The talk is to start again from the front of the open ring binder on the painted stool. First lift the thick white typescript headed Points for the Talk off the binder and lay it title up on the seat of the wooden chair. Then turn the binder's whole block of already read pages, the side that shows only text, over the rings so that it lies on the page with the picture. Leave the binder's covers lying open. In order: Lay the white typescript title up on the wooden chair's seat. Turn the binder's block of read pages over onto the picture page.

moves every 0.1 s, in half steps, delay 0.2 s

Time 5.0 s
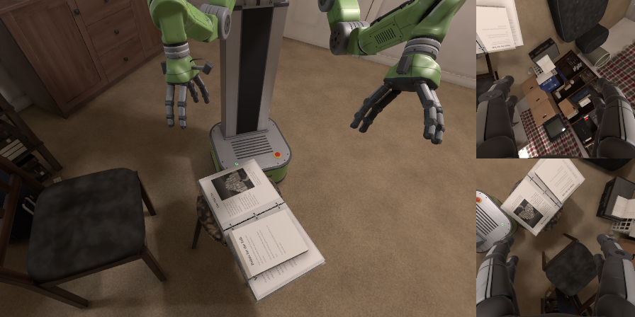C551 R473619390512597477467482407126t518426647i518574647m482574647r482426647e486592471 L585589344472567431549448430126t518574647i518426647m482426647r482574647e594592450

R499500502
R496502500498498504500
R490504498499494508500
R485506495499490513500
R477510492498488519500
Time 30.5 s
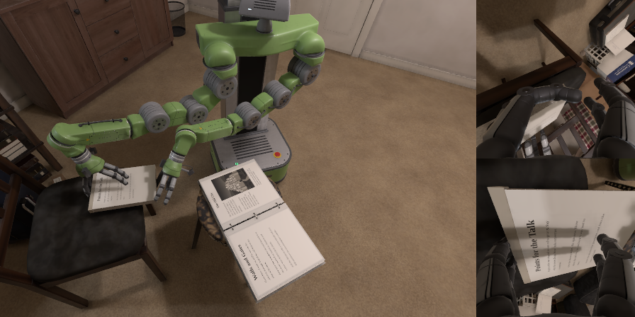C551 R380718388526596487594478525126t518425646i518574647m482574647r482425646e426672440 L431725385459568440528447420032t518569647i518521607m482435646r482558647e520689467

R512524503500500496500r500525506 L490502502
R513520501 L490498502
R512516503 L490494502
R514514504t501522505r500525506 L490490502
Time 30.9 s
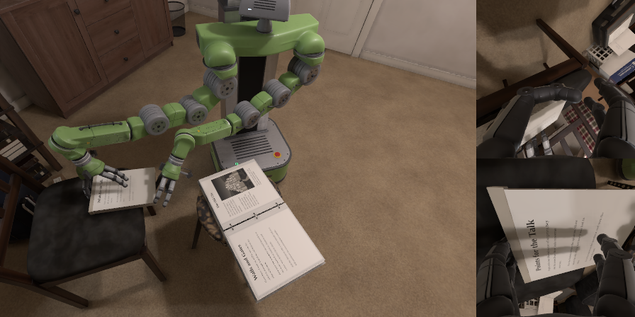C551 R379723388526596487594478524126t518425647i518574647m482574647r482426647e426675440 L430731386459568440528447420032t518569647i518521607m482435646r482558647e520689467

R514512504 L491488500
hold
hold
L493488501
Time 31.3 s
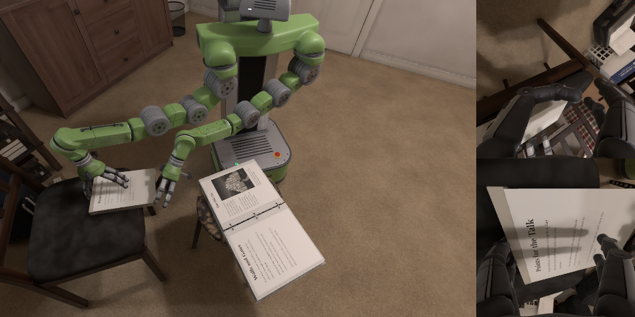C551 R379724389525596486595479525126t519425646i518574647m482574647r482426646e426676440 L430731386458568440528447420032t518569647i518521607m482436646r482558647e520688467

Rt500522506
R510508502 L495486502
R504508502r500526506 L498484504
R498506499 L505484504
R494500499 L511486505
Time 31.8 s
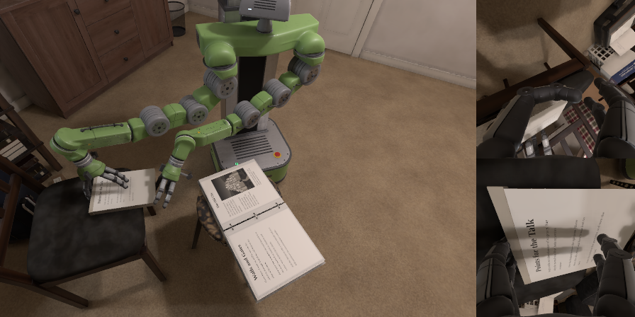C551 R378724388526596486594478525126t518428647i518574647m482574647r482428647e425676440 L430731386458568440528447420032t518569647i518521607m482436646r482558647e520689467

R495490502t500515503r500519504 L520486505m500506502
R498478504t500509502r500513503 L525480507
R501466503t500502500r500506501 L524462506m500505502
R503456503t500496499r500499500 L524438504m500505502
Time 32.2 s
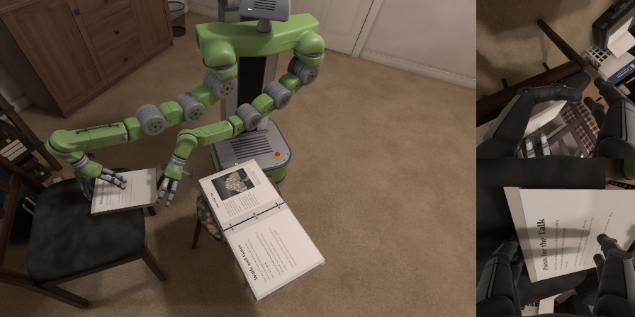C551 R376724388528595487594476525116t519442651i518574647m482574647r482442651e423672439 L433730386458567439531447421032t518569647i518521607m482440647r482558647e523696469

R511450505501500503500t500490498r500488498 L529418504m500505502
R519448506499502506500t500486496r500482495 L540412503m500505502
R536464507501502513500t500488496r500484495 L556434497503496499500m500503501
R550486511502502521500t500492497 L566456490504496500500
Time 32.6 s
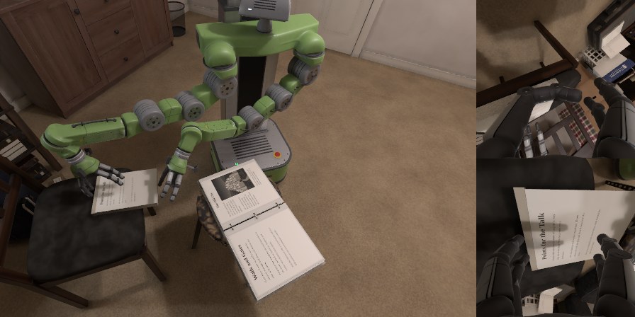C551 R377715388526596487594478524121t519436650i518574647m482574647r482439651e425667439 L439717387459567438533448422032t518569647i518521607m482444650r482558647e526698469

R562496512502502525500 L575472485506494501500
R570498514501502527500 L590482481507494499500
R579500515502504529500 L600488477507494499500
R580502516503504532500e594554529 L605490475507492499500
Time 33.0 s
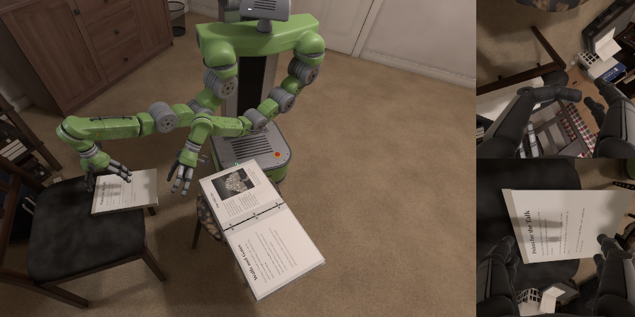C551 R388711390509599487597494522126t519426646i518574647m482574647r482427647e442678444 L454708385460569439536450421032t518569647i518521607m482446650r482558647e533702467

R579500515501502531500 L605492475509492500500
R575500514502502529500 L603492476509494500500
R567508512503504528500 L603492476508494497500
R551520509502502521500 L604492474508492497500
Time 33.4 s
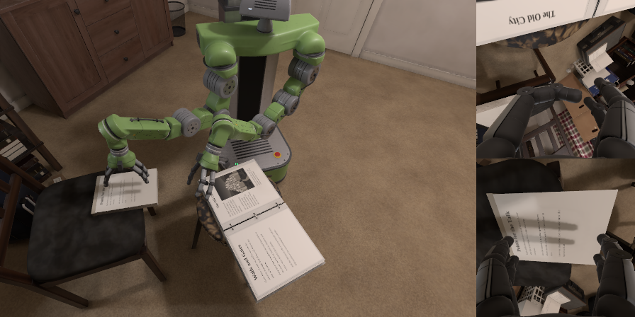C551 R404712393485598487596518519126t519426646i518574647m482574647r482427647e461690451 L477707379464572441540455420032t518569647i518521607m482446650r482558647e543706463

R532530508501502512500 L603492476507492499500
R515538505502502505500 L601492475507494499500
R504538502 L603492476507494499500
R499532502 L603490476507494499500
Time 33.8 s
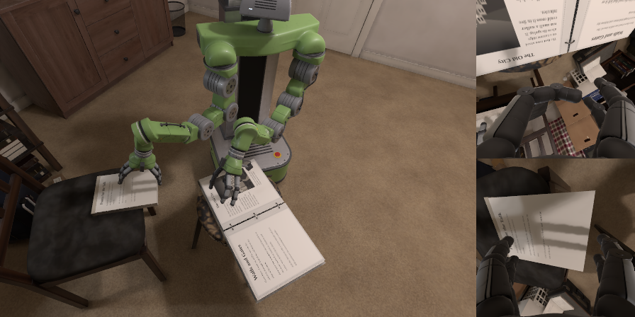C551 R413718395471595489593531518126t519426646i518574647m482574647r482427647e470700455 L502705373467576444544460420032t518569647i518521607m482446650r482558647e553707459

R497524501 L603492476507494499500
R491514500 L603492476508492497500
R486506498 L601492475510492498500
R481502498 L601490475507494499500
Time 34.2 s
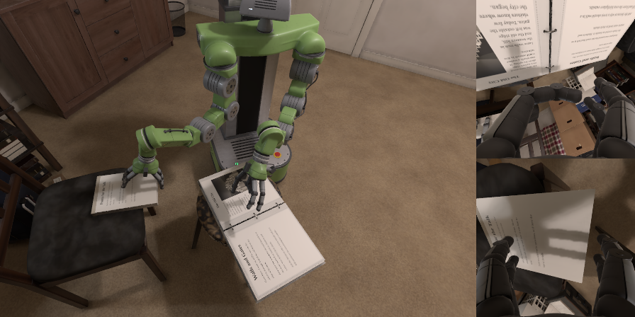C551 R412723395471595489594531518126t519426646i518574647m482574647r482427647e470703455 L525704368471579447547464420032t518569647i518521607m482446650r482558647e564705455

R477498497 L603492476507494499500
R476498496 L602490478507492499500
R469498495 L602492478507492499500
R463496494m500497501 L603492476507494499500
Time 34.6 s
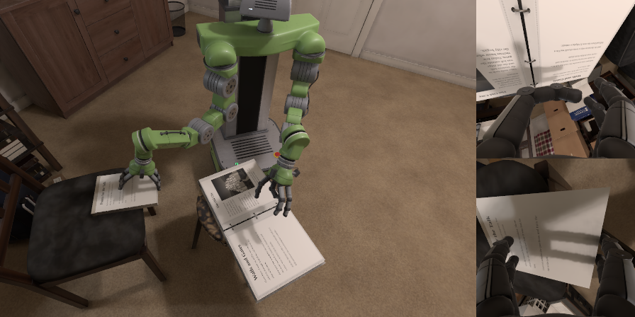C551 R408724394471595489594530518126t519426646i518576646m482576646r482427647e467703453 L544702363473582450551468420032t518569647i518521607m482446650r482558647e574701450

R459496493i500496502m500496502 L601490475507494499500
R456498491i500495502m500496502 L600492477507494499500
R453498492m500495502 L595492479507494499500
R453496492i500495502 L584492483504494500500
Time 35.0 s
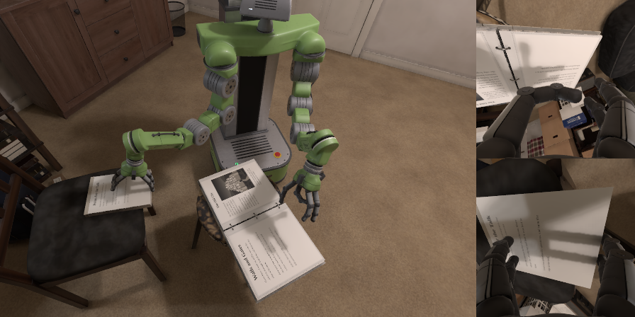C551 R400724392471595489594530518126t519426646i518576646m482576646r482427647e461701450 L567701357476585454554472421032t518569647i518521607m482446650r482558647e585695446

R453498492i500495502m500495502 L573494484503494499500
R456498491i500495502m500495502 L563494487503494499500
R459498493 L553494489503496499500
R465498495i500495502 L543496491503498499500
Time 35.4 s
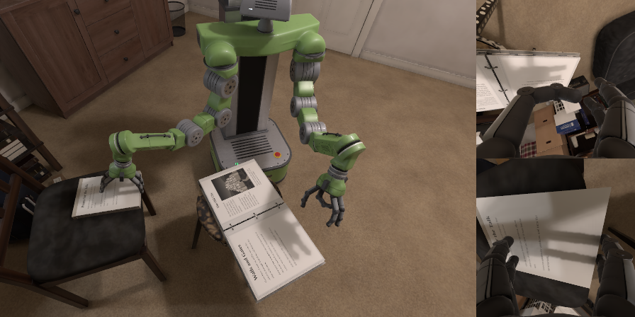C551 R390724390472595489594530518126t519426646i518575646m482575646r482427647e454699446 L584700353478587456557475422032t518569647i518521607m482446650r482558647e593690442

R471496496m500495501 L531496494503498499500
R479498497m500496501 L514496498
R486498498
Ri500497501
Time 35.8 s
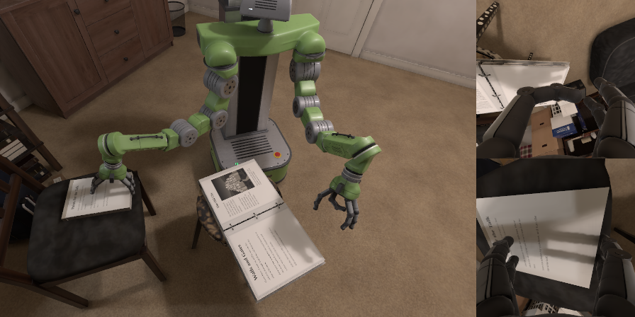C551 R383724389472595489594530518126t519426646i518573647m482573647r482427647e450697444 L593700351479588458558477422032t518569647i518521607m482446650r482558647e596687441

R497498501 Le501524487
hold
Ri500498500m500498501
hold
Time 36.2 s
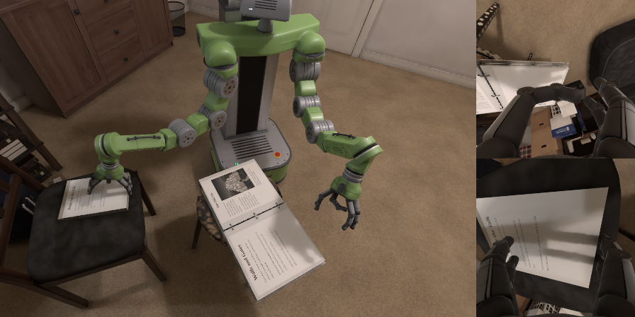C551 R381724388471595489594530518126t519426646i518573647m482573647r482427647e449697444 L593699351479588458559477422032t518569647i518521607m482446650r482558647e596688440

Ri500499500m500499501
Ri500501500
R504490500m500501500
R512472499i500502500m500502499
R521452496
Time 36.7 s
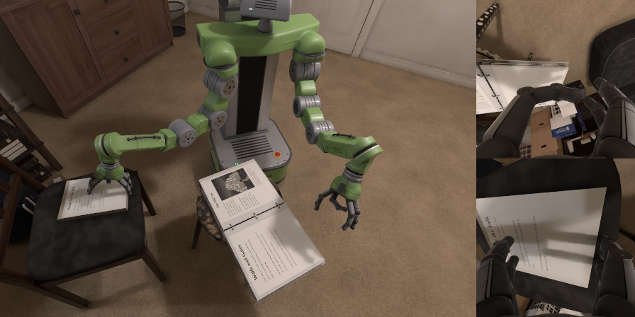C551 R382723388471595489594531518126t519426646i518573647m482572648r482427647e449697444 L593699351479588458559477422032t518569647i518521607m482446650r482558647e596688440

R532432492
R541426486500496500500
R555434474496486498500
R566452466495476496500
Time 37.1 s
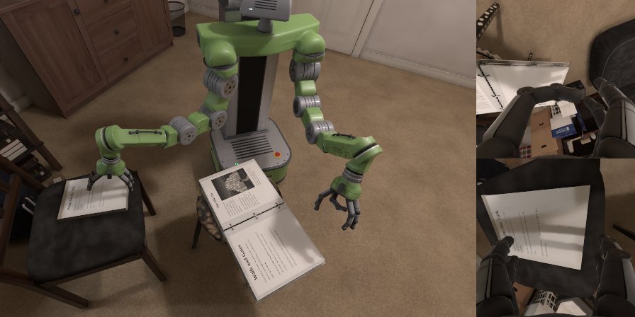C551 R388711386471595488593531519126t519426646i518574647m482574647r482427647e452690442 L593699351479588458559477422032t518569647i518521607m482446650r482558647e596688440

R574472456494470495500
R577486449492466494500
R577492449492466494500
R576492448493464492500
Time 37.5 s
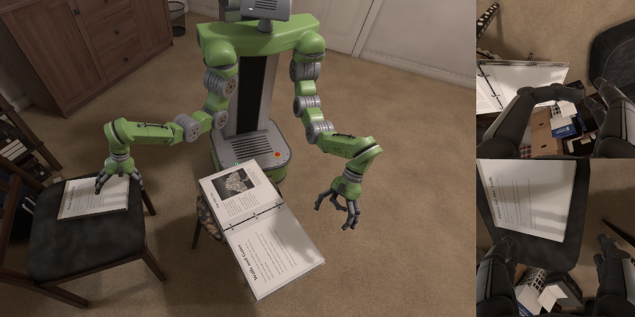C551 R404704376477595478588530537126t519426646i518574647m482574647r482427647e457687441 L593699351479588458559477422032t518569647i518521607m482446650r482558647e596688440

R576492448491464491500
R576494448490464493500
R577492449490464493500
R577492449492466494500
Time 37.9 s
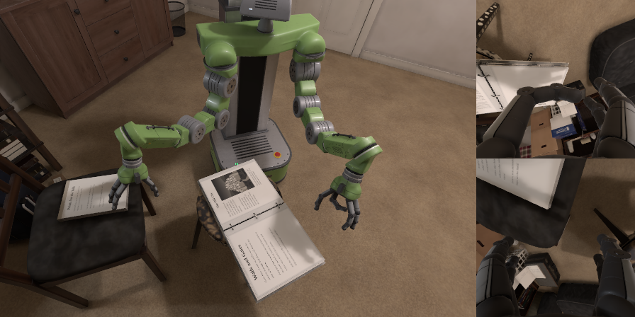C551 R421703364489594468577529557126t519426646i518574647m482574647r482427647e462687439 L593699351479588458559477422032t518569647i518521607m482446650r482558647e596688440

R576492448492466494500
R576492448490464493500
R576492448490464493500
R576490448490464493500
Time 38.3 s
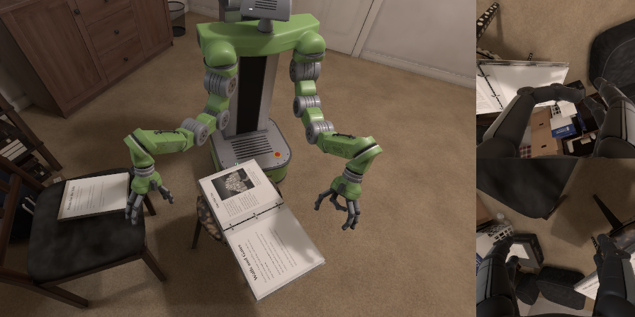C551 R438701352503592461560530574126t519426646i518574647m482574647r482427647e465686434 L593699351479588458559477422032t518569647i518521607m482446650r482558647e596688440

R576492448492466494500
R576492448492466494500
R576492448490464493500
R576492448490464493500
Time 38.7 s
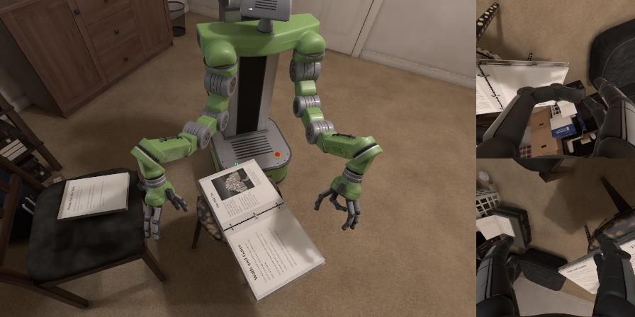C551 R455700340517589458540532586126t519426646i518574647m482574647r482427647e468684428 L593699351479588458559477422032t518569647i518521607m482446650r482558647e596688440

R576492448490466493500
R576490447490466493500
R576490448489466495500
R574492448489466495500
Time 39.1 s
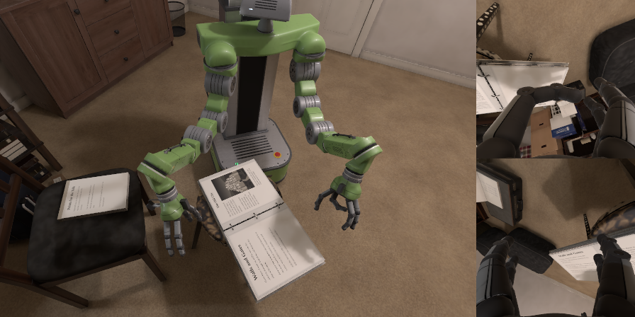C551 R474698327535585460514537592126t519426646i518574647m482574647r482427647e471681419 L593699351479588458559477422032t518569647i518521607m482446650r482558647e596688440

R573492449492466494500
R570492452492468494500
R563492456491472496500
R555494461491476496500
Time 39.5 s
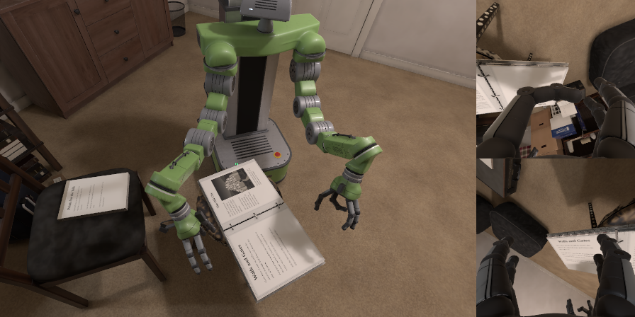C551 R488697317546582465495541591126t519426646i518574647m482574647r482427647e474673410 L593699351479588458559477422032t518569647i518521607m482446650r482558647e596688440

R546494466493480497500
R538494473495482498500
R531494479495486498500
R522496486496492498500
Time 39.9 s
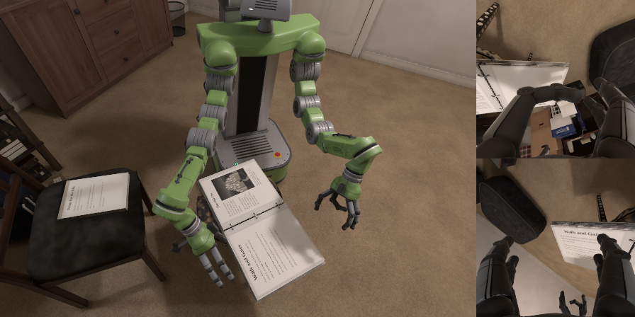C551 R500696309554579471481546587126t519426646i518574647m482574647r482427647e477664403 L593699351479588458559477422032t518569647i518521607m482446650r482558647e596688440

R510496493498496499500
R502496501
hold
hold
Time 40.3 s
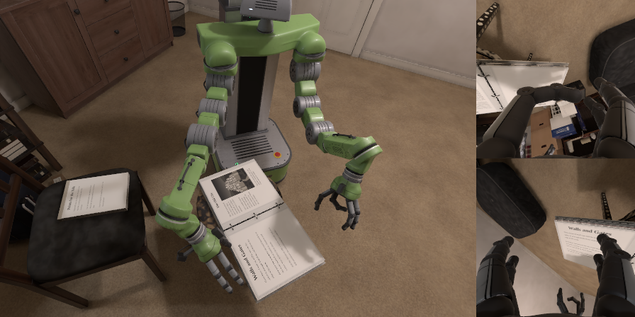C551 R502696307556578472477547585126t519426646i518574647m482574647r482427647e478658401 L593699351479588458559477422032t518569647i518521607m482446650r482558647e596688440

hold
hold
R502498505
hold
hold
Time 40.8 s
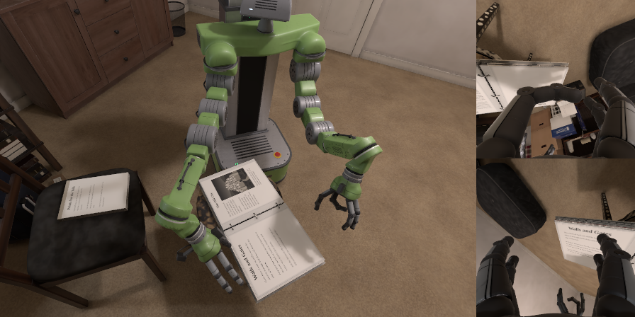C551 R502696307556578472477547585126t519426646i518574647m482574647r482427647e478659401 L593699351479588458559477422032t518569647i518521607m482446650r482558647e596688440

Rt500503501i500500499m500498500r500502500
Rt500500499i500497500m500499499
Rt500500499i500483505m500499500
Rt500500499i500483505m500497500r500503500
Rt500503500i500483504m500496500r500503500
Ri500483502r500503500
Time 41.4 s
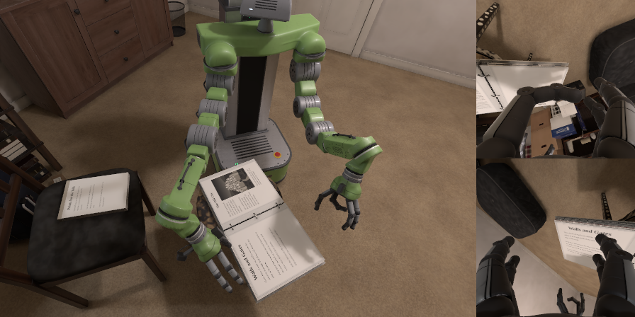C551 R502696307556578472477547585119t519427646i518562650m482572646r482429647e478659401 L593699351479588458559477422032t518569647i518521607m482446650r482558647e596688440

Rt500504500i500483502m500496500r500504500
Rt500505500i500483501m500495500r500504500
Rt500506501i500483500m500494500r500505500
Rt500507501i500483499m500494500r500505500
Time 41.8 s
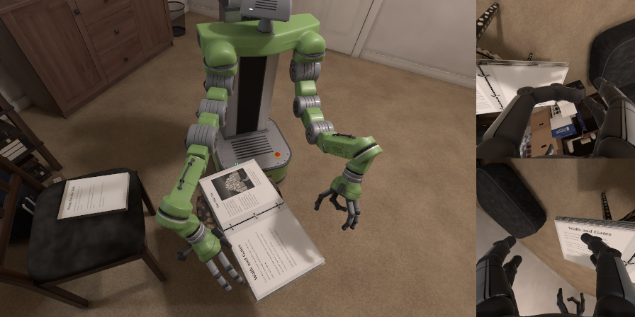C551 R502696307556578472477547585097t519431646i518544653m482567647r482434647e478659401 L593699351479588458559477422032t518569647i518521607m482446650r482558647e596688440

Rt500508500i500483498m500494500r500505500
Ri500484497r500505500
Ri500484496 L501500503
R500506504t500501500i500486496e500516500 L501508503e501510498
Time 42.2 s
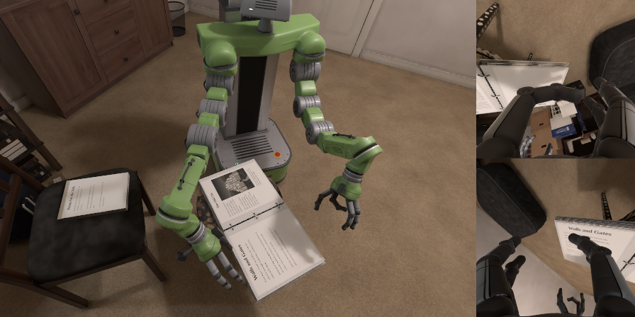C551 R502696307556578472477547585067t518441647i518524652m482559647r482440647e478659401 L593699351479588458559477422032t518569647i518521607m482446650r482558647e596688440

R500522504i500489496e500532500 L501524503e501526498
R500540504i500492496e500542500 L502540501e501540498
R503546503i500495497e500548500 L502548501e500548500
R503552503e502552501 L501550503e500552500
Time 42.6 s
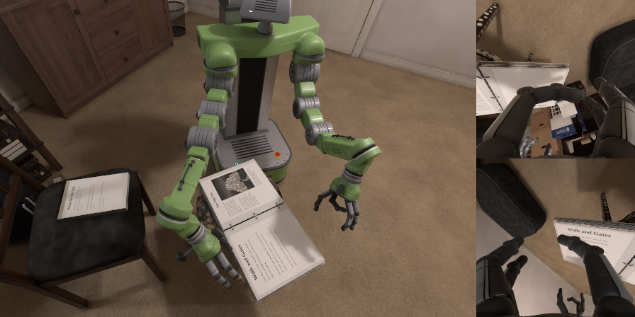C551 R502700307556578472478547585050t518442647i518508647m482558647r482442647e478665401 L593704351479588458559477422032t518569647i518521607m482446650r482558647e596693440

R501550503e500550500 L501550503e500550500
R500542504e500544500 L501544503e500544500
R500528504e500534500 L501530503e501534498
R501512503e501518498 L501512503e500518496
